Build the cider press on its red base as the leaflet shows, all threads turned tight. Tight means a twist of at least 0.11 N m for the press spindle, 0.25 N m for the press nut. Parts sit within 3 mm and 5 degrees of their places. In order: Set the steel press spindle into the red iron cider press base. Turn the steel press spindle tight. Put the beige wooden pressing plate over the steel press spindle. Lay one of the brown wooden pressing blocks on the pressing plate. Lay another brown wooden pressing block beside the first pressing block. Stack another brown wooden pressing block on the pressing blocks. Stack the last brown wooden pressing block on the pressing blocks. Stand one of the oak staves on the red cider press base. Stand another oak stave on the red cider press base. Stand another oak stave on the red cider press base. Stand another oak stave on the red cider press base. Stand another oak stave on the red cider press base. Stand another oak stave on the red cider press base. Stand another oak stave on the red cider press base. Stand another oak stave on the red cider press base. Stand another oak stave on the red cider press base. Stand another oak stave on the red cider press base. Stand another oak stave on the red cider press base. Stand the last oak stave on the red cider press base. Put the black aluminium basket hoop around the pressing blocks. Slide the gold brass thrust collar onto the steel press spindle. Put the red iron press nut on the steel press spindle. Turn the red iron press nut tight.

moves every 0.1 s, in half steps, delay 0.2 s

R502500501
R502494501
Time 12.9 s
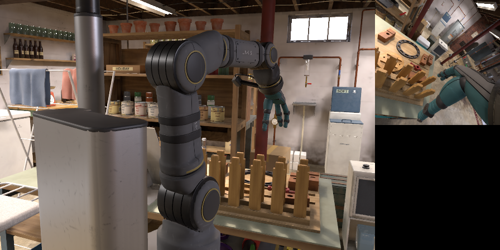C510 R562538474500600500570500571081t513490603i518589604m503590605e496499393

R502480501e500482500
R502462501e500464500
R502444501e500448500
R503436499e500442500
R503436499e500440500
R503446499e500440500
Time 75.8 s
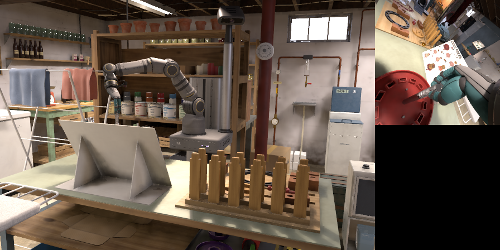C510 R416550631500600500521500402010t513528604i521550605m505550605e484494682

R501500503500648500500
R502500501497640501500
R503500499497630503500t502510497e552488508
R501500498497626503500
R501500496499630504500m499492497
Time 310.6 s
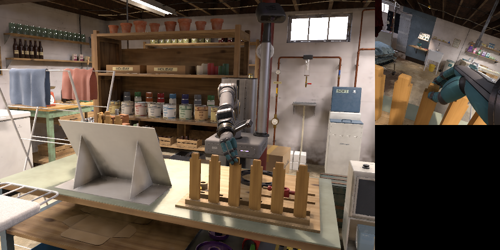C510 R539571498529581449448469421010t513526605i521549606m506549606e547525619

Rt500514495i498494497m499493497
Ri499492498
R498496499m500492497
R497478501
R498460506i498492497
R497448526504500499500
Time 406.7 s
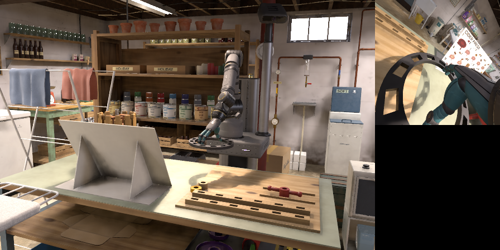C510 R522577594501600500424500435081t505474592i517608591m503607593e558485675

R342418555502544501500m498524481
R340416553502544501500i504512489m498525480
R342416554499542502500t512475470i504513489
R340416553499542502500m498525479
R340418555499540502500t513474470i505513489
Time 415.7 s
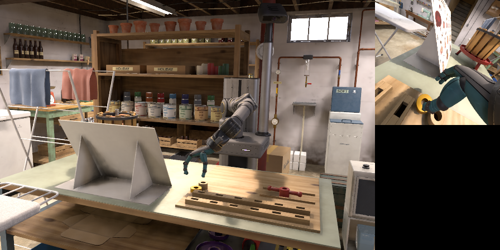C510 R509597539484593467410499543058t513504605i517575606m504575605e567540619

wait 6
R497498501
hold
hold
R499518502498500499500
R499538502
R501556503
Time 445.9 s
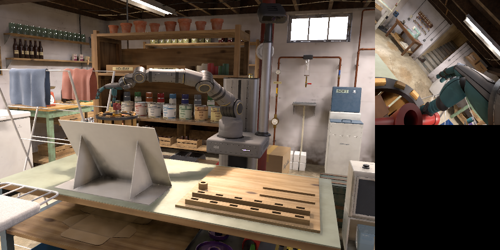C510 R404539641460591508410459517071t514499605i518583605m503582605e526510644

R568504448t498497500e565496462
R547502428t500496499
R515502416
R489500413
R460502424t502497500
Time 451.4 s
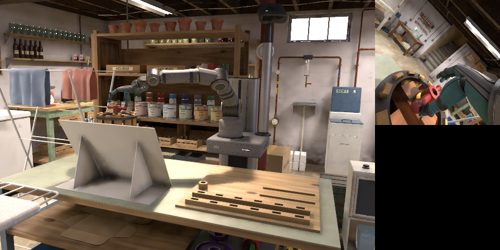C510 R417541627460591508410459517074t513496604i518583605m503582605e536512635

R428502476t501500500
R417502495
R419502524
R428502551t501502501
R451502571t501503501
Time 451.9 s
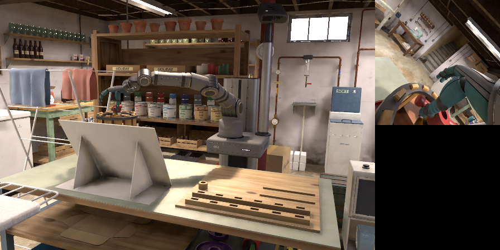C510 R405542622460591508410459517076t513494604i518583605m503582605e521521640

R476500585t500503501
R505498585t499503500
R535500581t498503500
R561500560t497502500
R579502539t496500500
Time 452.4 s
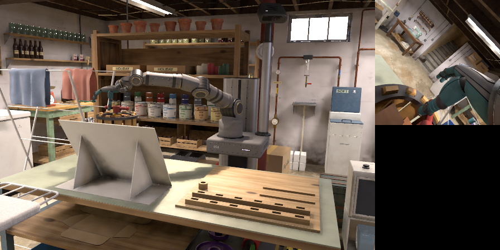C510 R399542636460591508410459517073t516497605i518583605m503582605e519517644

R586504508t496499500e589454473
R586504480t497498499
R571502451t498497499
R553502430t499496499
R524500417
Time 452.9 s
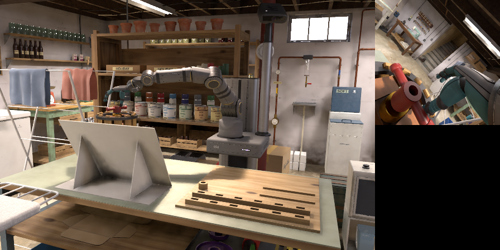C510 R413542640460591508410459517070t511499605i518583605m503582605e535508639

R493500413t501496499
R465502421t502497500
R440502436t503497500
R424504462t504499500
R414504490
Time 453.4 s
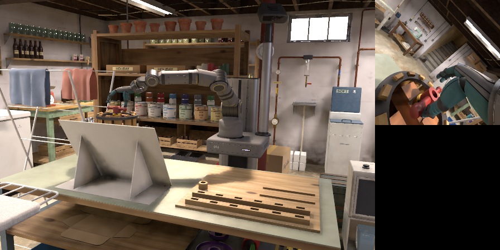C510 R415542626460591508410459517075t510494604i518583605m503582605e533516635

R418504521t504502501
R427502550t503503501
R449502571t502504501
R474500584t500505501
R507498586
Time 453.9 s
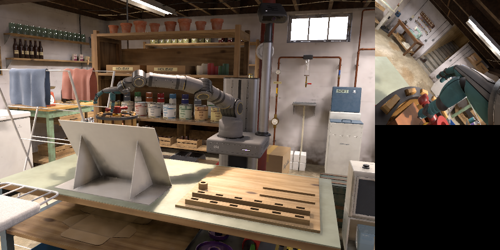C510 R399543628461591508410460517076t515493604i518583605m503582605e516523643

R535498581t498504501
R561500560t497503500
R579504539t496501500
R586504508
R586504480t496497499
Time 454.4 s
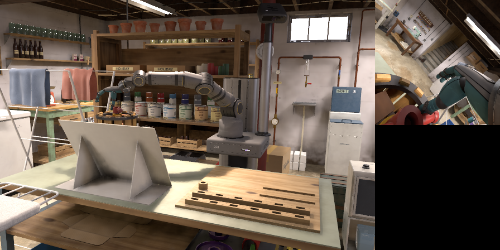C510 R405543641460591508410459517070t515500605i518583605m503582605e526512642

R571504451t498496499e569494463
R553502430e548516460
R525502420t500496499
R500502417t501496499
R477500428
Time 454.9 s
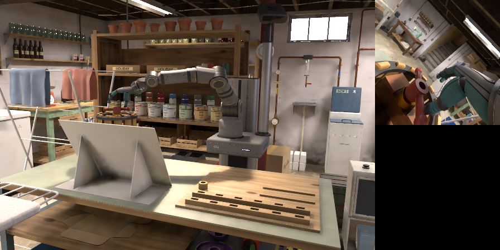C510 R417543635460591508410459517072t510498605i518583605m503582605e538510636

R464500442t502497500
R457502459t503499500
R455502471t503500501
R457502482t504501501
R458500491t503502501
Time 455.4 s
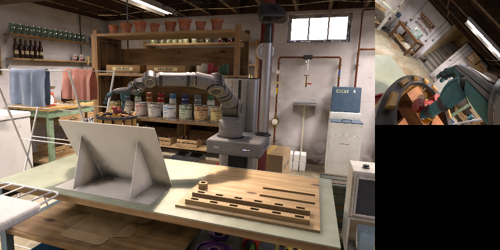C510 R413543623460591508410459517076t511493604i518583605m503582605e531518634

R463500497t503503501
R467502503t503504501
R472500507t503505501
R476500508t503507501
R480500508t503509502
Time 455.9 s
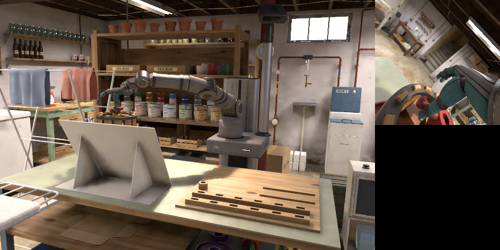C510 R405544622460591508410460517080t512490603i518583605m503582605e522522638

Rt503511502
Rt502512502
R492500504t502514503
Rt501514503
Rt501515503
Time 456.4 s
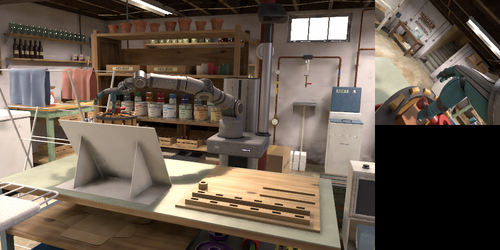C510 R404544622460592508410460517079t514491603i518583605m503582605e520523639

Rt501516503
Rt501517503
R495500502t501518503
R506500500t501519503
R521498495t501520502
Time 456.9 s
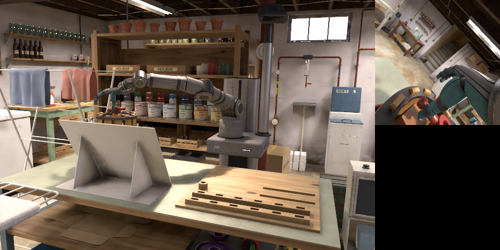C510 R403544622460592508410460517079t513491603i518583605m503582605e520523639

R527482495t501520502
R525458496t501515502i499501500m500502500
R526432505t501505502i500507499m500507500
R532414512t501494498i500512496m500513497
R551402523t500478493i500515493m500516493
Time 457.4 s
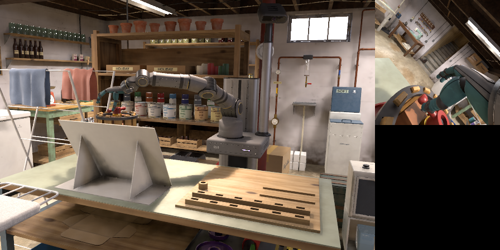C510 R408539621460591508410459517066t514506606i518585605m503585605e525520638

R573394533t499471489i500517490m500514492
R582398538t496472485i500516488m500517488
R579410539t499481488i500511491e578440509
R563432531t500491492
R547450523t501497496
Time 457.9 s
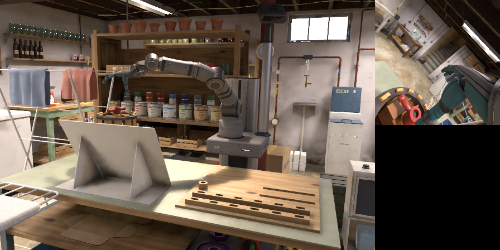C510 R421519628459591508410459517081t512470591i518609591m503610592e537507639

R529468515
hold
hold
hold
hold
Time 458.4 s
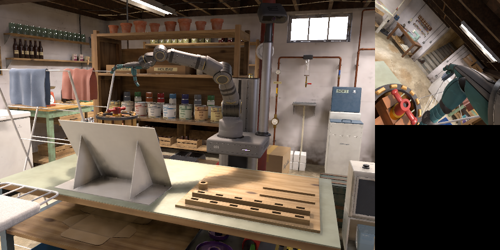C510 R426514630460591508410459517081t513469589i518610590m503611591e542503640

R500500500
hold
hold
hold
hold
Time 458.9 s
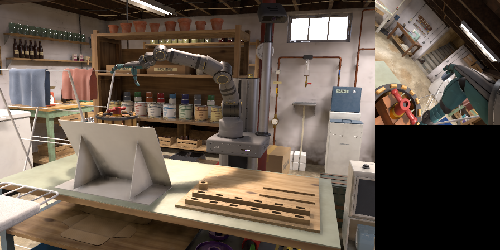C510 R426514630460591508410459517081t513469589i518610590m503611591e543503640

hold
hold
hold
hold
hold
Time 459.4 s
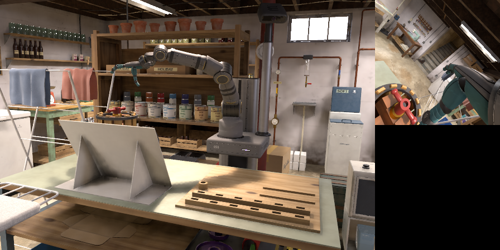C510 R426514630460591508410459517081t513469589i518610590m503611591e543503640

done
